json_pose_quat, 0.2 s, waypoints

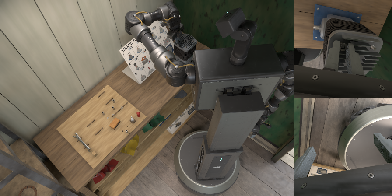R 106 -323 538, 0 0 -100, -97 26 0, 110. L 546 202 1104, 16 -16 -97, 65 -73 23, 14. Base. Camera -636 340 2332, 52 6 -85, -4 -100 -9
{"right": {"position": [0.106, -0.323, 0.538], "rotation": [0.001, 0.609, -0.793, 0.000], "gripper": 0.110}, "left": {"position": [0.546, 0.202, 1.104], "rotation": [0.105, 0.928, 0.355, 0.045], "gripper": 0.014}, "base": [0.000, 0.000, 0.000]}

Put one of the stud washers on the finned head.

{"right": {"position": [0.106, -0.322, 0.537]}, "left": {"rotation": [0.105, 0.926, 0.359, 0.043], "gripper": 0.024}}
